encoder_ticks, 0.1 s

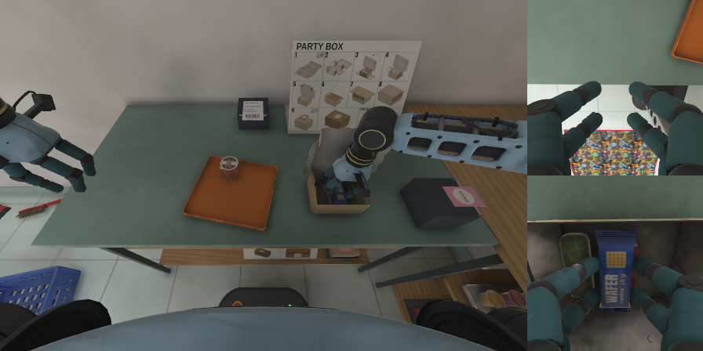R joints 105 58 -115 119 91 -75 -30, 411 -217 44, 0 0 -100, 1 100 0, 30, tips 19 -22 131, 19 24 131, -19 23 131, -19 -23 131. L joints 135 92 -109 125 -76 112 -53, 331 368 212, 0 0 -100, 0 -100 0, 26, tips 19 21 131, 19 -21 131, -19 -21 131, -19 21 131. Torso joints 621. Base. Head 0 54. Camera 125 1 511, 58 0 -81, 0 -100 0
3246,2709,734,3403,3084,1191,1702,30,19,-22,131,19,24,131,-19,23,131,-19,-23,131,3580,3099,810,3476,1189,3319,1439,26,19,21,131,19,-21,131,-19,-21,131,-19,21,131,621,0,0,2048,2048,2667

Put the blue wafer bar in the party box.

3246,2709,734,3404,3083,1191,1702,35,19,-26,131,19,28,131,-19,27,131,-19,-27,131,3580,3099,810,3476,1189,3319,1439,26,19,21,131,19,-21,131,-19,-21,131,-19,21,131,621,0,0,2048,2050,2666
